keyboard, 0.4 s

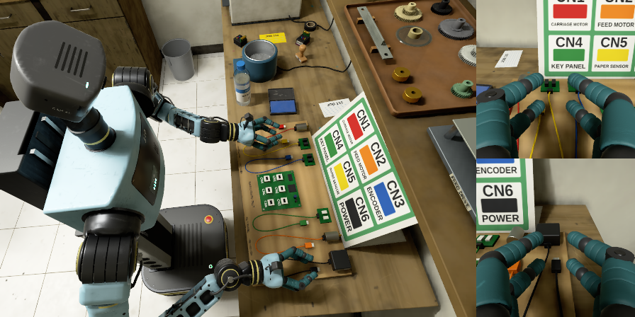R 137 801 119, 97 24 10, 10 0 -100, 26, tips 19 -21 131, 19 21 131, -19 21 131, -19 -21 131. L 75 760 539, 96 28 9, 9 0 -100, 26, tips 19 21 131, 19 -21 131, -19 -21 131, -19 21 131. Base. Camera 879, -6 86 51, 100 7 0

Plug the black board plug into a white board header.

R> d8 f11
